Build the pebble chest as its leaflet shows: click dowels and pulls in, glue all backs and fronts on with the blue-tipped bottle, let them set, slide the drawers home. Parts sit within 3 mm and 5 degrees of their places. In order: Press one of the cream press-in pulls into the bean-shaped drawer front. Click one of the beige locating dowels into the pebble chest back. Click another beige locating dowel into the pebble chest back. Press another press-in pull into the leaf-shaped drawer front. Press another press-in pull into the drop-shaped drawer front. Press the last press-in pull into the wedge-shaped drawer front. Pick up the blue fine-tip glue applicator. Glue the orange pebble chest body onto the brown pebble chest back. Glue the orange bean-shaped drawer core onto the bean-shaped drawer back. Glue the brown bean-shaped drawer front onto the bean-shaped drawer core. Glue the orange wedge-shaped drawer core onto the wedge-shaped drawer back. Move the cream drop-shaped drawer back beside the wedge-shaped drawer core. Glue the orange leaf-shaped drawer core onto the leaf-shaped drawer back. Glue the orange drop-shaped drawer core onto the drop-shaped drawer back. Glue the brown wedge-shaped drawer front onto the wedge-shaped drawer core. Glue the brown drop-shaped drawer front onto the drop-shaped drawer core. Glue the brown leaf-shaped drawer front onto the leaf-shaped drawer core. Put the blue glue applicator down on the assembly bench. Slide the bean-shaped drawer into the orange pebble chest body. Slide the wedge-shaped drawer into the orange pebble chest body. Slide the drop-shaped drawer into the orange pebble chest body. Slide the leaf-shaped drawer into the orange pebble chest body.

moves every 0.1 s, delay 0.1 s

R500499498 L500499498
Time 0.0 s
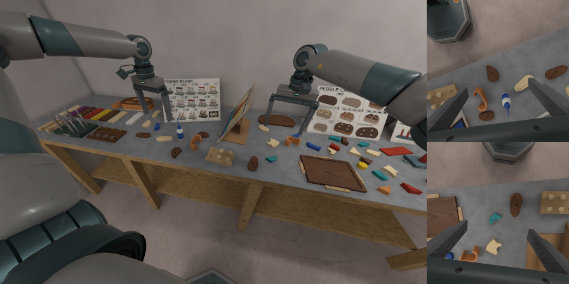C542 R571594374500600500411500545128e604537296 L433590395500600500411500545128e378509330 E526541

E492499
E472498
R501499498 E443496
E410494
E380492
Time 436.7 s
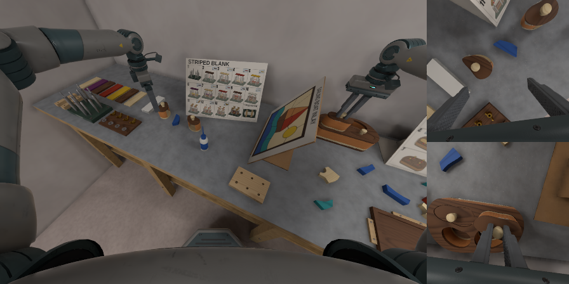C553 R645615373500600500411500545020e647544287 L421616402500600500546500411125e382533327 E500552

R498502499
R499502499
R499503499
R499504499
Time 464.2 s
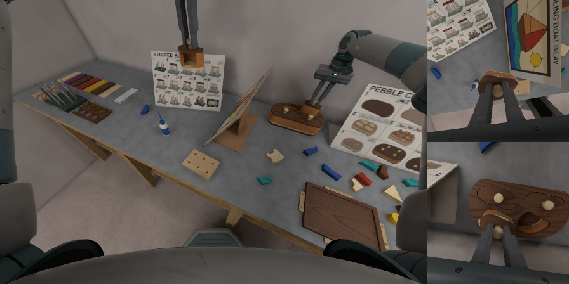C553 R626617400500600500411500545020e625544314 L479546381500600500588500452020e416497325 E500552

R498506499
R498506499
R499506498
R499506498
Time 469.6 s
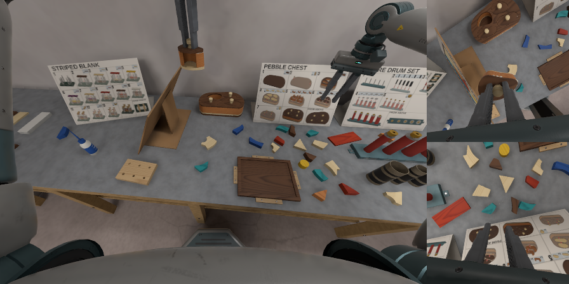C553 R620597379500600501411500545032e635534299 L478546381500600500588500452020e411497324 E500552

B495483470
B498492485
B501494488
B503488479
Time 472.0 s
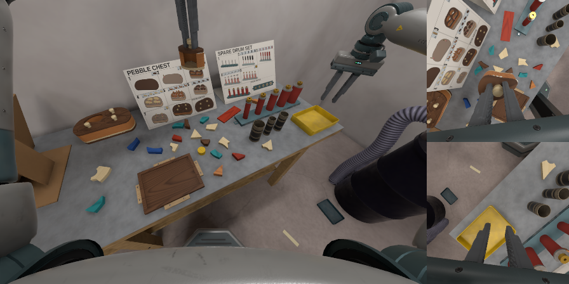C553 R620597380500600500411500545032e639534296 L479546382500600500588500452020e416497325 E500552

hold
hold
hold
hold
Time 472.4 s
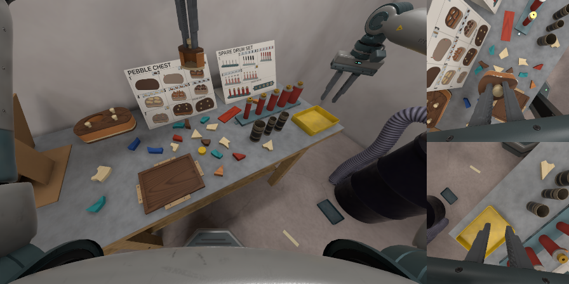C553 R621596380500600501411500545032e640534296 L479546382500600500588500452020e417497325 E500552

hold
L487504499500505500500
L475510499500511500500
L456519500500519500500
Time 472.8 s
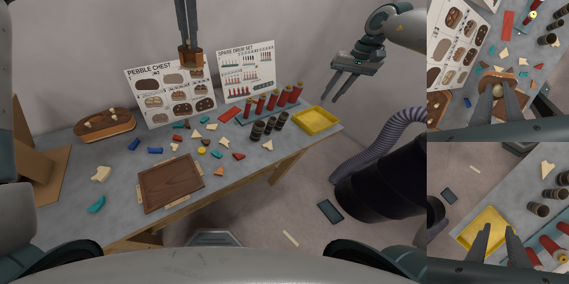C553 R620596380500600501411500545032e640534296 L477547382500600500587500450020e416497325 E500552

L441526502500526499500
L430531502500531499500
L424534502500533500500
L422535502500535500500e444531490
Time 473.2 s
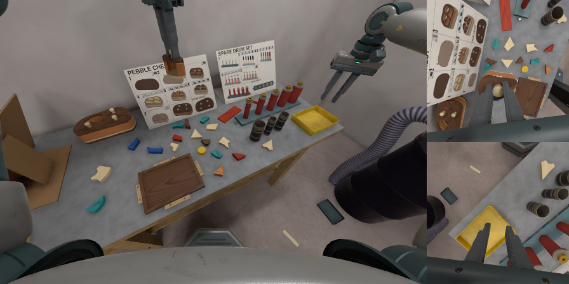C553 R620596380500600500411500545032e640534296 L460555383501600500570500428020e401503324 E500552

L422535502500535501500e447531487
L422535502499536500500e450532486
L421535502500536500500e452532484
L421536502500536500500e455532483
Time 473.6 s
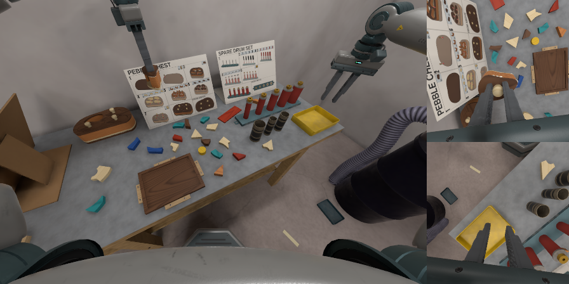C553 R621596380500600501411500545032e640534296 L436566384501600500537499407020e383512320 E500552

L420536502500536500500e459531482
L421536502500536501500
L421535502500536501500
L422535502500536501500
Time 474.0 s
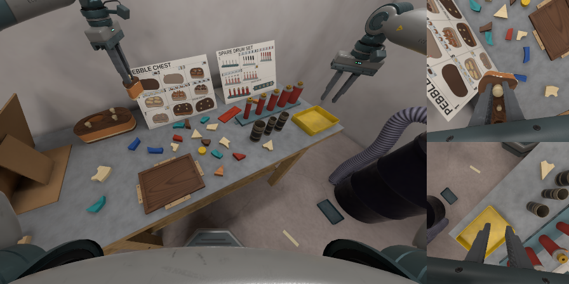C553 R621596380500600501411500545032e640534296 L411578386501600499499499400020e369522314 E500552

L421536502500536500500
L421536502501536500500
L421536502501536500500e480523485
L422535502501536501500e485520489
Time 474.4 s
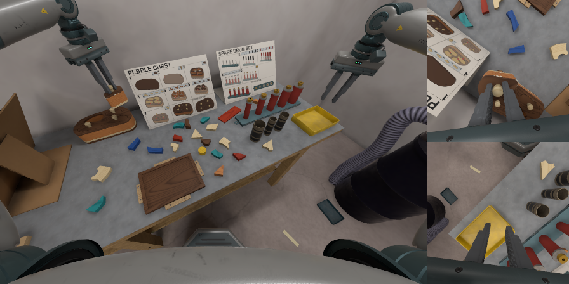C553 R621596380500600501411500545032e640534296 L386590388501600499460500408020e359532308 E500552

L422535502501536501500e489520493
L424534502500535501500e494520496
L427533502500534501500e498520501
L436529502501529501500e501515505
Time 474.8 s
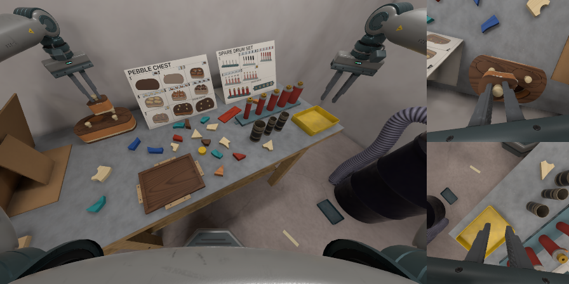C553 R621596380500600501411500545032e640534296 L362601389501600499428500430020e354538304 E500552

L448524501501525501500e503513506
L460517501501519501500
L471512500500515501500
L482507500
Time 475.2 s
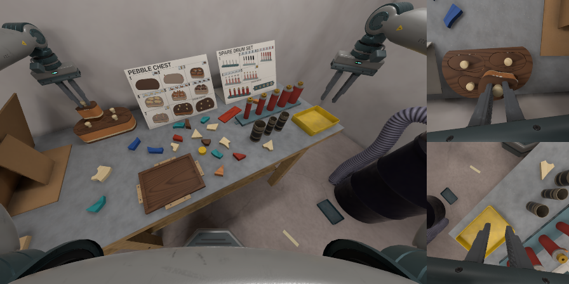C553 R621596380500600501411500545032e640534296 L345609390501600499412500452020e354542305 E500552

hold
hold
hold
L500499498501500500500
hold
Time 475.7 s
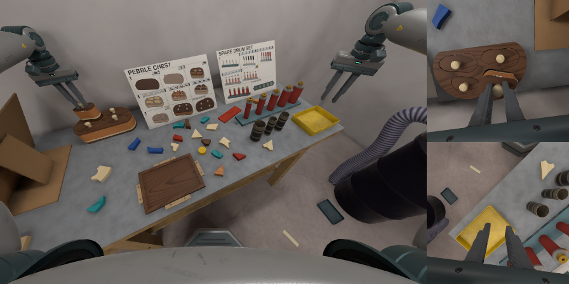C553 R621596380500600501411500545032e640534296 L342611390500600499410499457020e355544306 E500552

hold
hold
L502503499
L503507499
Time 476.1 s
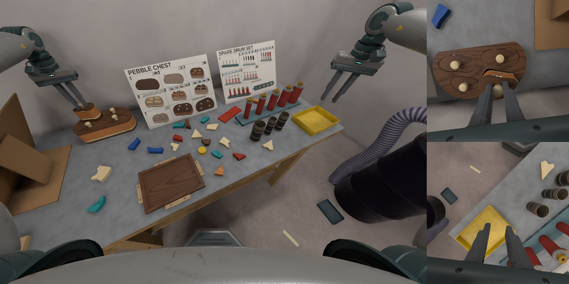C553 R621596380500600501411500545032e640534296 L341611390500600500410500457020e354544305 E500552

L503509499
L502508499
L501506499
L501504499
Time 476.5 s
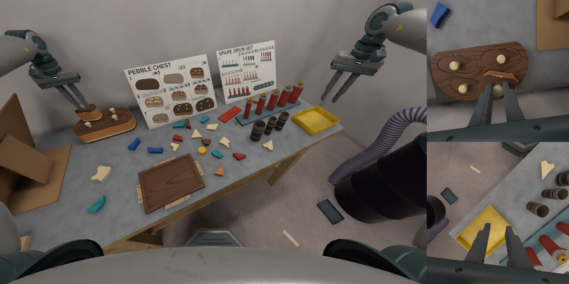C553 R621596380500600500411500545032e640534296 L342613390500600499410500457020e354545305 E500552

L501503499
hold
hold
hold
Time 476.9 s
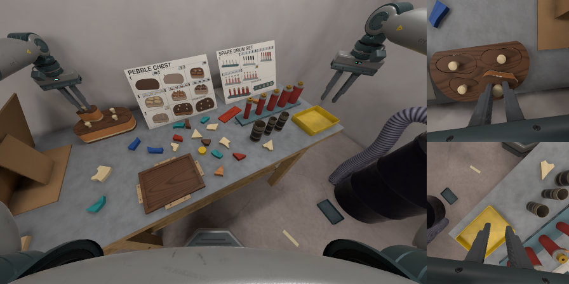C553 R621596380500600500411500545032e640534296 L342615390500600500410500457020e354546306 E500552

L500498498
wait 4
L502498499
hold
hold
hold
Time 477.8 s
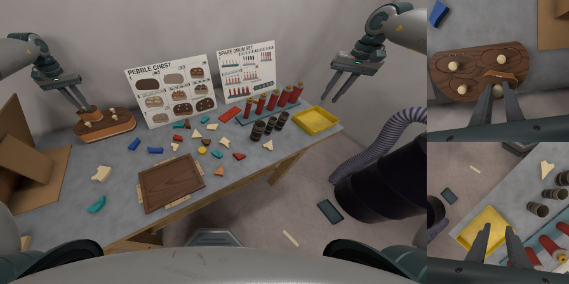C553 R621596380500600500411500545032e640534296 L342615390500600500410500457020e354546306 E500552

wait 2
L500500498
L500501498
L499502498
L500503499
